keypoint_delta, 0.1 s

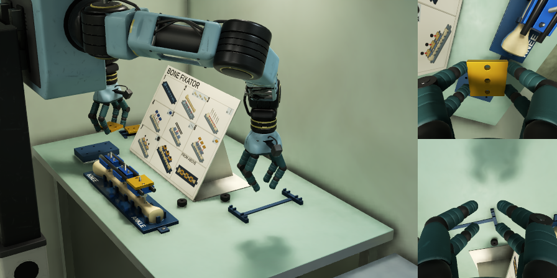R 123 655 1360, 0 100 0, -95 0 -32, 24, tips 18 -20 131, 19 21 131, -19 20 131, -19 -20 131. L -295 659 1754, 0 100 1, -60 1 -80, 46, tips 19 31 130, 19 -32 131, -19 -31 131, -19 32 131. Base. Camera 795, 0 37 93, 100 0 0

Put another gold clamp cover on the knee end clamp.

R500500500505500501496500498t500500500i500500500m500500500r500500500 L496501435499500519501501475t500489498i500518495m500517496r500483496 B500500500
